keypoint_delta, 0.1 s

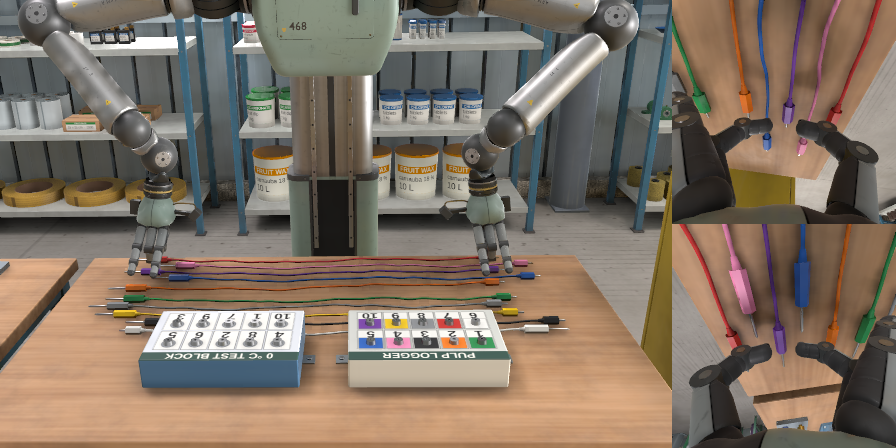R -406 632 1349, -12 99 -9, -3 -9 -100, 24, tips 0 -22 129, 23 100 131, 0 20 130, -23 100 131. L 318 632 1333, 12 99 -9, 2 9 100, 24, tips 0 22 129, 23 -100 131, 0 -20 131, -23 -101 131. Base. Camera 671, -1 38 92, 100 2 0

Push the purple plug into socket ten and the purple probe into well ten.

R500506499500501505500501496t500500499i500503497m500500500r500503497 L500506500500501505500500496t500499499i500497497m500500500r500497497 B500500500
